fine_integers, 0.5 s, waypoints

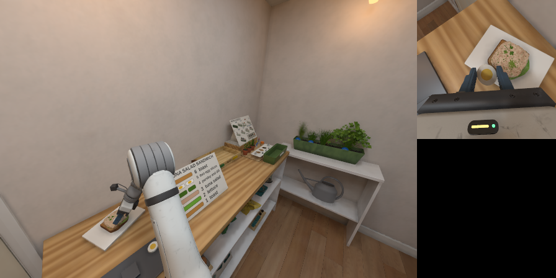R 645 9 1008, 31 50 -81, 84 -54 -2, 41. Base. Camera -14 81 1597, 63 -69 -35, -74 -67 0
64467,909,100760,-23940,-12990,-7694,4103,0,0,0

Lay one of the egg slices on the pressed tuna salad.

73438,3157,98000,-24531,-11914,-8403,3864,-15,-1,1
